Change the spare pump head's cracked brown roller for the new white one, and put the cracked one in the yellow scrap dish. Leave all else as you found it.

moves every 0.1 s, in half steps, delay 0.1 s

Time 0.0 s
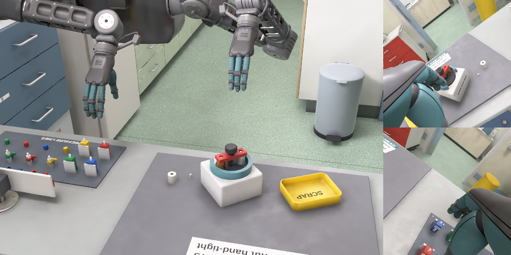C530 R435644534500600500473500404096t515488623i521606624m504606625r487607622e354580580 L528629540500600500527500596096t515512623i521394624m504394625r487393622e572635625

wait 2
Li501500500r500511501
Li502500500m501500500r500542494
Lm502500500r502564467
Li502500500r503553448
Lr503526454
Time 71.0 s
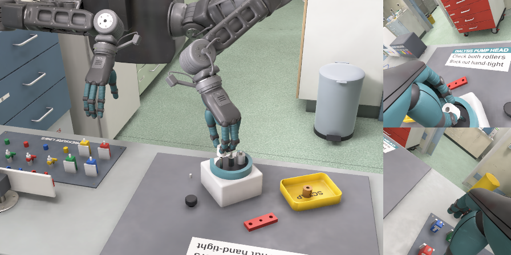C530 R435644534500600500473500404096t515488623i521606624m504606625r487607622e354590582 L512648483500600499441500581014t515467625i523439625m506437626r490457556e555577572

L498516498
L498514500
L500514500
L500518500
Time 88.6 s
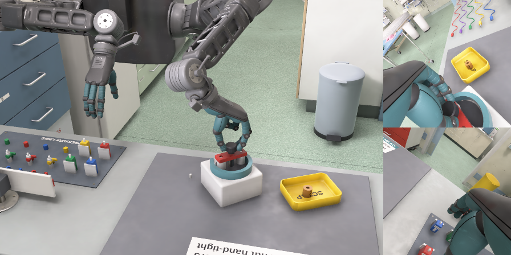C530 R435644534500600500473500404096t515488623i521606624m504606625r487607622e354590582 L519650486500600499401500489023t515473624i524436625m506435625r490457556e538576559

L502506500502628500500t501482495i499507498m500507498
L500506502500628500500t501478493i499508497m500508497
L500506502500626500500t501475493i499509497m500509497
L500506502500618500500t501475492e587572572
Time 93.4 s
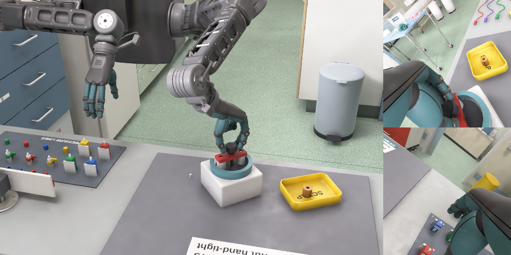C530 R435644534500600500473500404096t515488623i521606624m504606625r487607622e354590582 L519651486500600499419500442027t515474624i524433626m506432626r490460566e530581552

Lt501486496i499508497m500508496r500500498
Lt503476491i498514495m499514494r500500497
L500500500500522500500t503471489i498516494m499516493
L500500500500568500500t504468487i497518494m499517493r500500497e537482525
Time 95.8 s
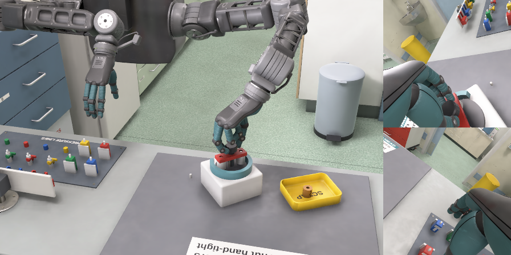C530 R436644534500600500473500404096t515488623i521606624m504606625r487607622e354590582 L519651486501600499594499535022t517473624i524435625m506435625r490457556e567594577

L498500498502622500500t499476492i498513496m500510496
L497500496502624500500t499480493i498512496m500509496
L496498497502600500500t499492498i499505499m500504499
L494498497502564500500t500501500i500499500m499500500
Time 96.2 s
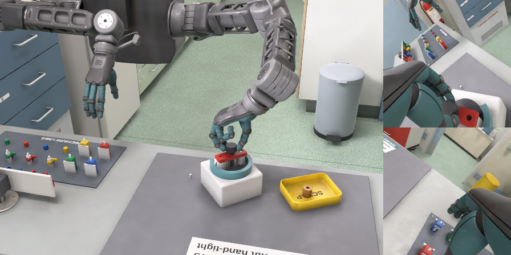C530 R435644534500600500473500404096t515488623i521606624m504606625r487607622e354590582 L519651486500600498589499455022t517471624i524434625m506434625r490457556e550593559

L496498497502498500500t500503500i500498500m500497500
L496500499502432498500t499505500i500496500m500496500
L500500502502392500500t498506500i500495500m501494500r500502504
L499500504502382500500r500503506
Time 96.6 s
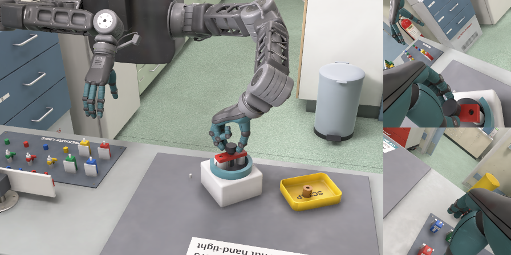C530 R435644534500600500473500404096t515488623i521606624m504606625r487607622e354590582 L519651486501600499591499459030t517475624i524431625m506431625r490457556e553593562

L498502502502384502500t498502501r500502507
L496502501500388502500r500501506
L496500501500398500500r500500504
L498500502500408500500r500500503
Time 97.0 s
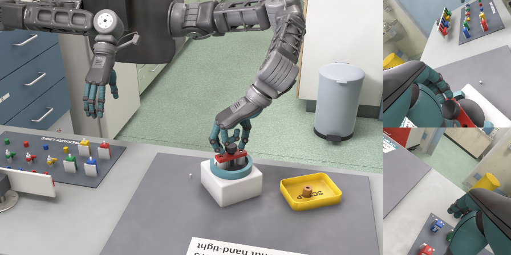C530 R435644534500600500473500404096t515488623i521606624m504606625r487607622e354590582 L519651486501600500596499529036t515479624i524427626m506428625r490459563e566594575

L498500498500414502500r500500502
L498500498498416502500e517494537
L498498500498418500500
L502498500500420500500
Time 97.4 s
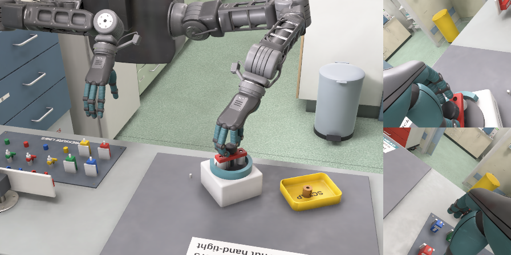C530 R435644534500600500473500404096t515488623i521606624m504606625r487607622e354591582 L519651486500600499556500583036t515478625i524427626m506428625r490459566e572594586

L502500498500420500500
L500500498500418500500e481458489
L500500500500416500500e483484478
L500500500500406500500e477496461
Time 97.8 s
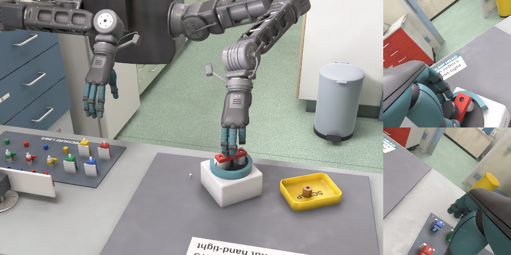C530 R435644534500600500473500404096t515488623i521606624m504606625r487607622e354590582 L519651486500600500510500599036t515478625i524427626m506428625r490459566e570587586

L500498498498394500500e453470445
L500498498498386500500
L500498498498384500500
L500498498500382500500
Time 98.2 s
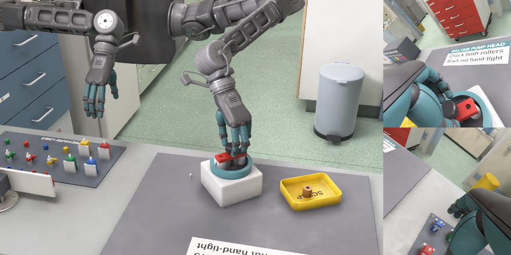C530 R435644534500600500473500404096t515488623i521606624m504606625r487607622e354591582 L519651486500600500443500582036t515478625i524427626m506428625r490459566e561582576

L500498500500380500500
L500498500500380500500
L498498500500382500500t500495500i500504500m500503500
L498500500500382500500t500494500i500506500m500505500
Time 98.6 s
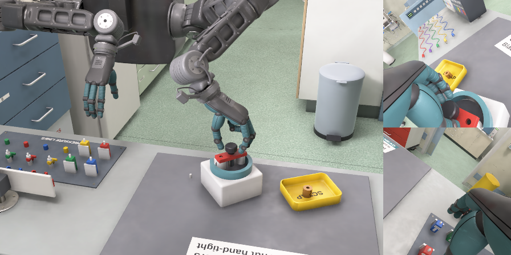C530 R435644534500600500473500404096t515488623i521606624m504606625r487607622e354590582 L519651486500600499400500503036t515478625i524427626m506428625r490459566e538576559

L498500500500386500500t500494500m500505500
L500500500500420500500t500496500i500505500m500505500
Lt500495498i499503499m500502499
L500498500500494500500t502480493i498510497m500509496r500500498
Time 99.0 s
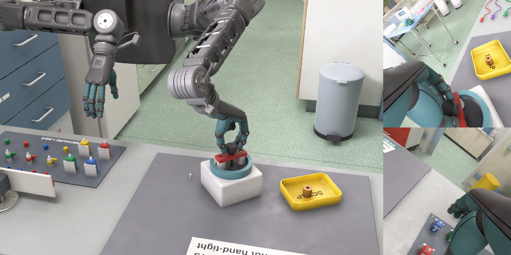C530 R435644534500600500473500404096t515488623i521606624m504606625r487607622e354590582 L518651486500600499420500440026t515473625i524433626m506432626r490459566e529580552

L500500500t504467486i498515494m499515493r500500497
L500498500500504500500t504465485i498517494m499516493
L502498500500540500500t504466485i498518494m499516493r500500497
L502498500500586500500t504465484i497518494m500517493r500500497
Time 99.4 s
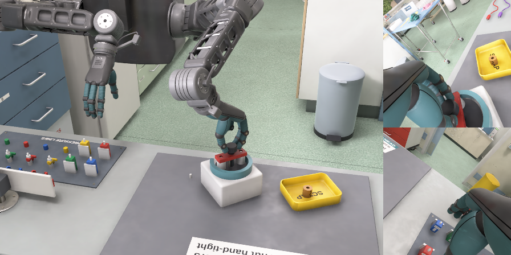C530 R435644534500600500473500404096t515488623i521606624m504606625r487607622e354590582 L518651486500600499420500441022t515470624i524434625m506433624r490459564e529580552

L502500500500616500500t504467486i497517495m500516494
L504500499500624500500t503470488i497515495m500514494r500500497
L502500498500626500500t503473490i498514496m499512495e594498565
L502500498500626500500t503476491i498511496m499510496r500499497
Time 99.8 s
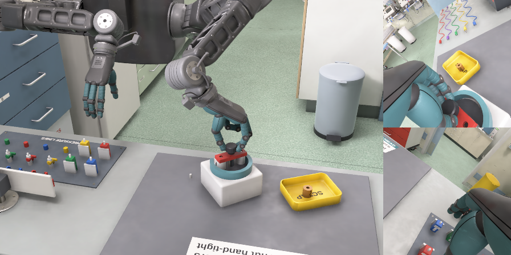C530 R435644534500600500473500404096t515488623i521606624m504606625r487607622e354590582 L518651486500600500400500507022t515471624i524434625m507434625r490459560e540575561

L502500498500626500500t502480493i499509497m499508497r500499497
L500502498500626500500t502482495i499508498m500507498
L500502498500618500500t502481494i499509498m500508497r500499498
L498502498500606502500t502478493i499511497m500509497
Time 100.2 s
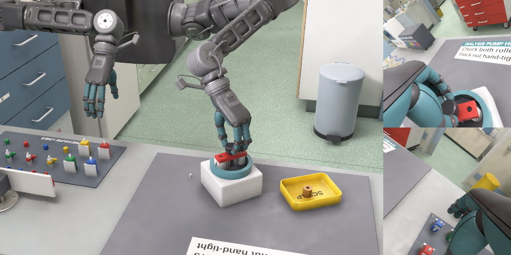C530 R436644534500600500473500404096t515488623i521606624m504606625r487607622e354590582 L519651486501600500452500588022t515471624i524434625m506434625r490458557e565585579

L498502498500596502500t502478493i499510497r500499499
L499502496500590502500
L498502498500584502500
L496502497500582502500
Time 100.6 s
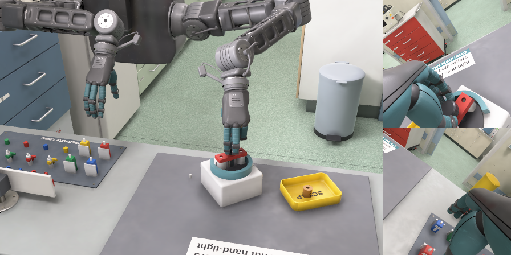C530 R436644534500600500473500404096t515488623i521606624m504606625r487607622e354590582 L519651486501600500509500600022t514472624i524435625m506434625r490457556e573596586

L496502497500580502500
L496502497502580502500
L498502498502582502500
L498502498502586500500t503478493i498507498m500507497
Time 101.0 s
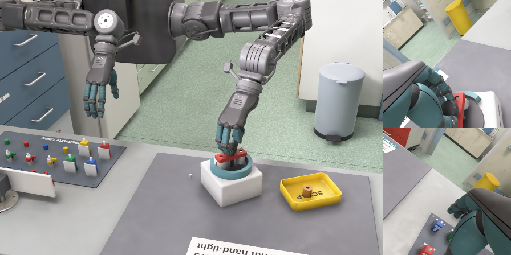C530 R436644534500600500473500404096t515488623i521606624m504606625r487607622e354590582 L519651486501600499567500575022t515472624i524436625m506435624r490457555e572598584

L496502497502590502500
L496500497502598502500
L496500497502608502500t501476491i499510497
L496500497502616500500t500474491i499512497m500509497
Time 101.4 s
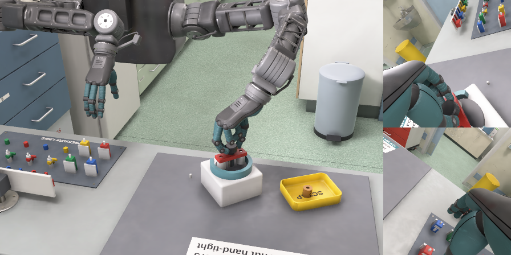C530 R436644534500600500473500404096t515488623i521606624m504606625r487607622e354590582 L519651486501600499596499528022t517472624i523434625m505435624r490457555e566595576

L494500497502622500500t500473490i498513496m500510496
L494498497502616500500t500483495i499509498m500507498
L494498499502588502500t500496499i499502499m500502499
L494498499502540500500t500502500i500499500m500499500
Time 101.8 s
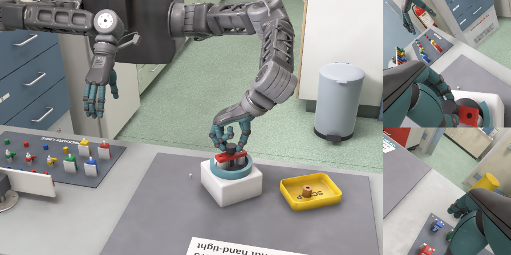C530 R436644534500600500473500404096t515488623i521606624m504606625r487607622e354590582 L519651486501600498586499449022t517471624i524434625m505434625r490457555e548593558

L496500499502470500500t499504500i500497500m500496500
L498500500502414500500t498506500i500495500m500494500r500500501
L500500502502386500500t497506500i500494500r500501505
L497500504502382500500t498504500i500497500r500501506
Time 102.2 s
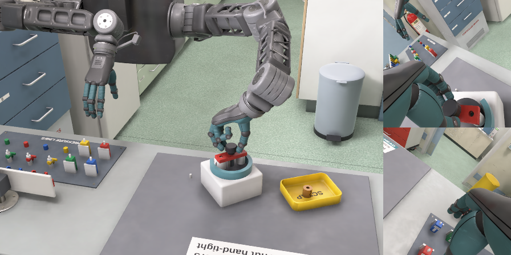C530 R435644534500600500473500404096t515488623i521606624m504606625r487607622e354590582 L519651486501600499594499466032t517476624i524430625m506430625r490457556e555593563

L498502502500384502500m501499501r500501505
L498502502500390502500r500501505
L498500502500400502500r500501504
L498500500500410502500r500501504
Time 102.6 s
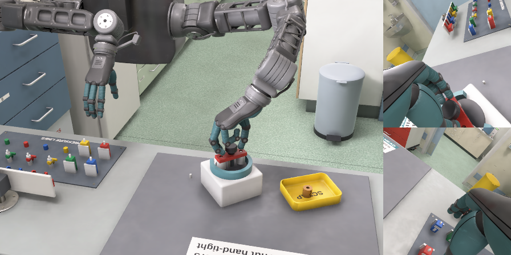C530 R435644534500600500473500404096t515488623i521606624m504606625r487607622e354590582 L519651486501600500590499543037t515479624i524427625m506428626r490459563e569596580

L498500500500416502500e524502544
L498500500500418500500
L500498500498420500500
L502498498498420500500
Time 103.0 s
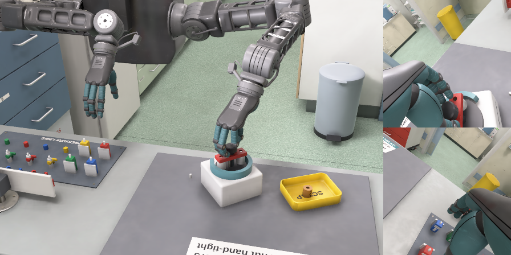C530 R435644534500600500473500404096t515488623i521606624m504606625r487607622e354590582 L518651486500600500551500586037t515479624i524428625m506428626r490460566e573595587

L502498498500418500500e484456496
L500498498500418500500e480468481
L500500498500412500500e480488469
L502500498500402500500e466482453
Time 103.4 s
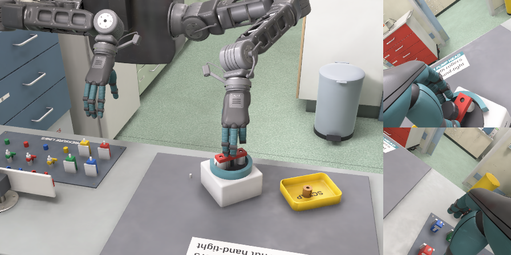C530 R435644534500600500473500404096t515488623i521606624m504606625r487607622e354590582 L518651486500600500504500600037t515479624i524428625m506428626r490460566e570589586

L502500498500390500500
L500498498498384500500
L500496498498382500500
L500498500498382500500
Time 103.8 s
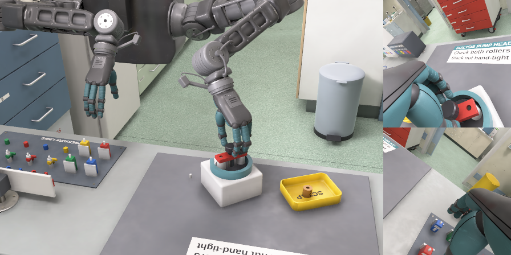C530 R435644534500600500473500404096t515488623i521606624m504606625r487607622e354590582 L519651486500600499429500570037t515479624i524428625m506428626r490460566e555578571

L500498500500382500500
L500500500500382500500
L498498498500382500500t500495500i500505500m500506500
L498498500500382500500
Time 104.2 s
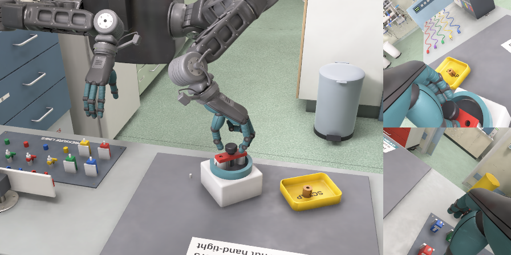C530 R435644534500600500473500404096t515488623i521606624m504606625r487607622e354590582 L519651486500600499400500505037t515479624i524428625m506428626r490460566e541576561

L498498500500396500500i500505500m500506500
L500500500500438500500t500496500i500505500m500501499
L500500500500478500500t500496500
Lt500494499i499503499m500506498
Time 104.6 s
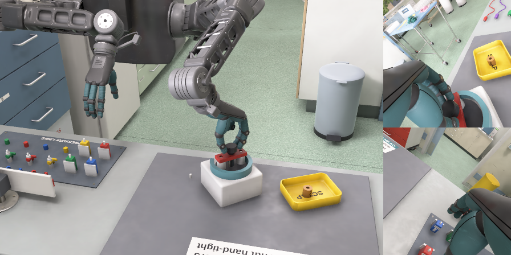C530 R436644534500600500473500404096t515488623i521606624m504606625r487607622e354590582 L519651486500600499420500440026t515474624i524433626m507432626r490460566e530581552

Lt501480494i498510497m499513496r500500498
L500502500500516500500t503467486i497517494m499519493r500500497
L500502500500558500500t503467485m499519492e532486520
L500502500500600500500t503471488m499517493r500500497
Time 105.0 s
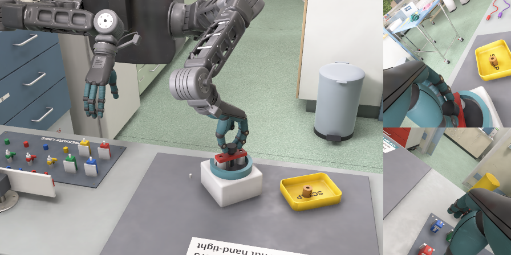C530 R435644534500600500473500404096t515488623i521606624m504606625r487607622e354590582 L519651486500600499418500442022t516471624i524435625m506434625r490460564e530580553

L502502500500622500500t502477492i498513496m499515495r500500497
L502502498500626500500t502476492
L500502498500626500500t501476492i499512497m500513496r500499497
L500502500500626500500t500479493i499510497m501510496
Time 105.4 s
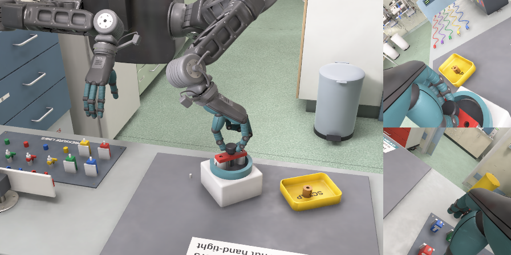C530 R435644534500600500473500404096t515488623i521606624m504606625r487607622e354590582 L519651486500600500401500516022t516472624i523435625m505435625r490460561e543576562

L500504500500626500500t499483495i499508498m501508497r500499497
L500504498500624500500t499487497i499505499m501506498r500499497
L498504498500612502500t499490497i500504499m500505498e580570567
L498504500502602502500r500499498e555554554
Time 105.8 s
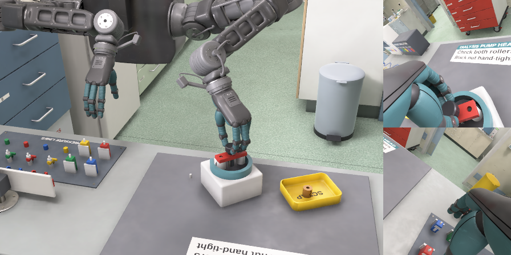C530 R436644534500600500473500404096t515488623i521606624m504606625r487607622e354590582 L519651486501600500450501586023t515473624i523436625m506435625r490458557e563584577

L498504500502594502500i500503499r500499499e539544541
L498504498500588502500t501484496i499505498m500508497
L498504500500582502500t502476492i498509497m500511496
L498504500500580502500t503469488i498512496m500514494
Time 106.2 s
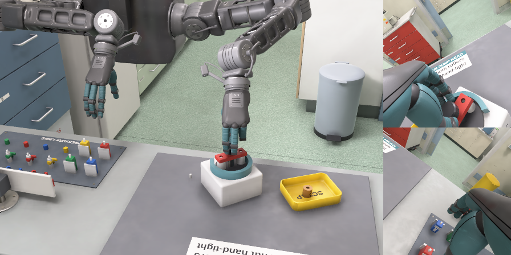C530 R436644534500600500473500404096t515488623i521606624m504606625r487607622e354590582 L519651486501600500515500599023t514474624i524436625m506435625r490457556e572594586

L498504498502582500500t503467487i498513496m500515494
L500502498502582500500
L500502498502584502500t503469489i498512497m499514495
L500502498502588502500t502473491i499509497m499511496
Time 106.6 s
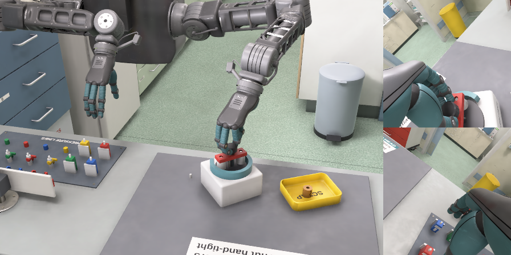C530 R436644534500600500473500404096t515488623i521606624m504606625r487607622e354590582 L519651486501600499571500570022t515473624i523437625m506436625r490457556e571597583

L498502498500592502500t501478494i499507498m500509497
L498502498500600500500t499485496i499505498m500506498
L499502496502610500500t498489497i499503499m500504499
L499502496502620500500t497493498i499502499m500503499
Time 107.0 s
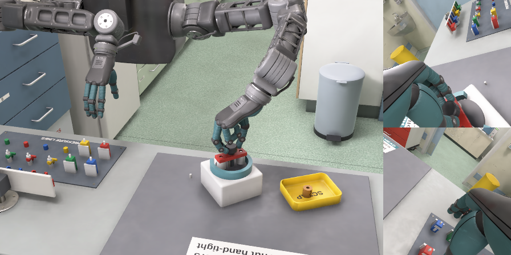C530 R436644534500600500473500404096t515488623i521606624m504606625r487607622e354590582 L519651486501600499599499511022t517473624i524436625m506436625r490457556e561593569

L499500496502624500500
L496500497502606500500t498497500i500502500m500502500
L496500497502574500500t500501500i500501500m500501500
L498500500502512500500t500502500i500499500m500498500
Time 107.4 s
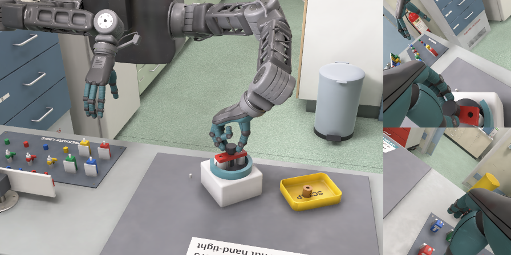C530 R435644534500600500473500404096t515488623i521606624m504606625r487607622e354590582 L519651486500600499583499444024t517473624i524434625m506435626r490457556e546593556

L498502500502442498500t500504500i500497500m500496500
L502502502502396498500t500505500i500494500m500492500r500501503
L502500502500382500500t499504500m500494500r500501505
L500500502500384502500t499502500i500497500r500501505
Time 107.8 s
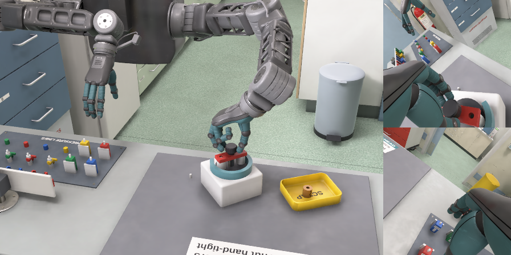C530 R436644534500600500473500404096t515488623i521606624m504606625r487607622e354590582 L519651486501600499597499475034t517478624i524429626m506430626r490458557e557593565

L498500502500388502500r500501506
L498500502500394502500t499500500r500501505
L498500500500404502500r500501504
L498500500500412502500r500501503
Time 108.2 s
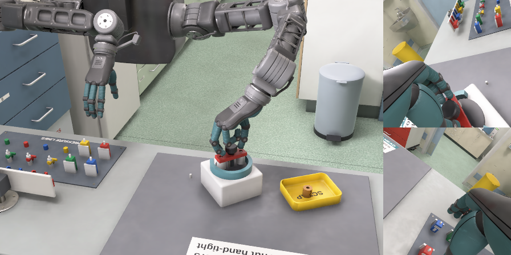C530 R435644534500600500473500404096t515488623i521606624m504606625r487607622e354590582 L519651486501600500587499549037t515479624i524427626m506428626r490459564e570596581

L498500500500416502500e519492539
L498498500498418500500
L500498498498420500500
L500500498500420500500
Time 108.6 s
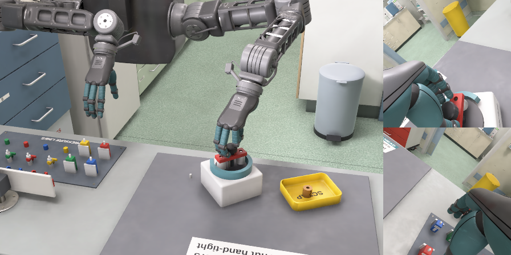C530 R435644534500600500473500404096t515488623i521606624m504606625r487607622e354590582 L518651486500600500552500586037t515479624i524427626m506428626r490460566e572594586

L502500500500418500500e481458491
L502500500500418500500e483482480
L500502498500410500500e479498463
L500500498500398500500e457476446
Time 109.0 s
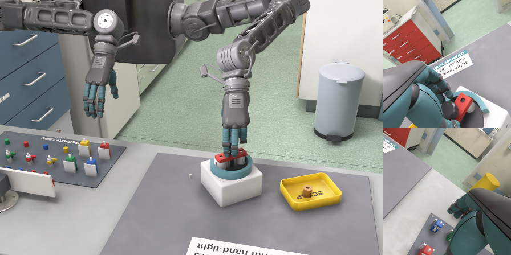C530 R435644534500600500473500404096t515488623i521606624m504606625r487607622e354590582 L519651486500600500498500600037t515479624i524427626m506428626r490460566e569587585

L500498498498386500500
L500496498498382500500
L500498498498382500500
L500500500500382500500
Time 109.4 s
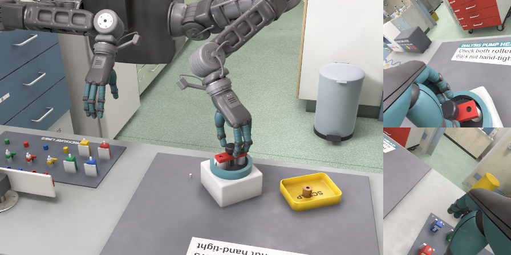C530 R435644534500600500473500404096t515488623i521606624m504606625r487607622e354590582 L519651486500600499423500564037t515479624i524427626m506428626r490460566e552576569

L500498500500382500500
L500498500500382500500t500499500i500502500m500502500
L500498500500382500500t500495500i500506500m500506500
L500500500500382500500
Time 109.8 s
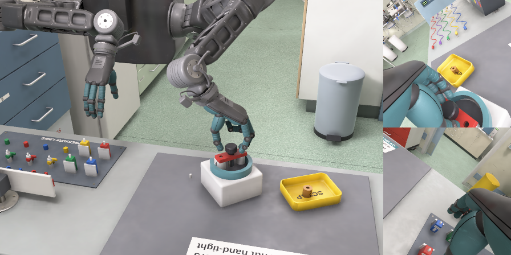C530 R435644534500600500473500404096t515488623i521606624m504606625r487607622e354590582 L519651486500600499400500497036t515479624i524428626m506428626r490460566e539575560

L498498498500412500500t500495500i500506500m500506500
L500500498500456500500t500496500m500501500
L500500500t500501500i499502500m500502499
Lt501490497i499506498m500507497r500500499
